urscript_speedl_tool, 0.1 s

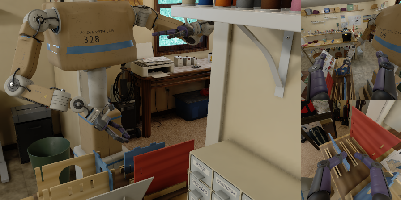R -100 566 1070, 80 59 -9, -9 -3 -100, 18, tips 0 -18 146, 0 17 146. L 52 176 1267, -90 13 -41, -41 5 91, 126, tips 0 75 146, 0 -74 147. Base. Camera 777, 0 35 94, 100 0 0

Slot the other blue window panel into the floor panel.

speedl(in_tool([0.039, -0.044, 0.048, 0.53, -0.02, -0.36]), a=5) # right
rq_move(219) # right
set_thumb([0.000, 0.000, 0.000]) # right
set_index([0.000, 0.000, 0.000]) # right
speedl(in_tool([0.000, 0.000, 0.000, 0.00, 0.00, 0.00]), a=5) # left
rq_move(0) # left
set_thumb([0.000, 0.000, 0.000]) # left
set_index([0.000, 0.000, 0.000]) # left
set_base([0.000, 0.000, 0.00])
